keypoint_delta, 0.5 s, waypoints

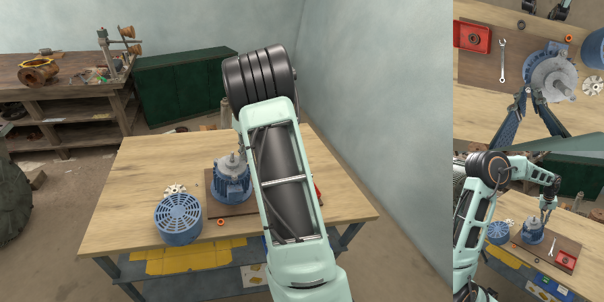R 72 537 615, 0 100 0, -81 0 -58, 12. Base. Head -7 40. Camera 710, 0 65 76, 100 0 0

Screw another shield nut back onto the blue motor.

R500500499493500471509500526 B500500500 E500499
